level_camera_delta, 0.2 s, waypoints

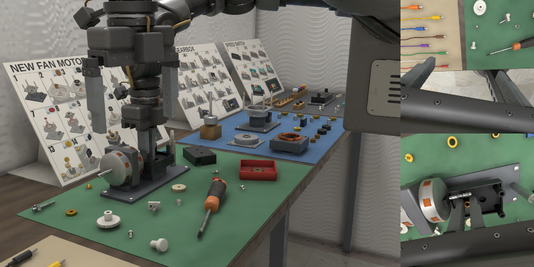R -119 283 850, 0 100 0, 47 0 88, 10. L -89 125 551, 1 100 0, 71 -1 71, 110. Base. Camera 345, 0 26 96, 100 1 0

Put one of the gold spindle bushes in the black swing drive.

R500504500500501500490 L500500500 B500500500
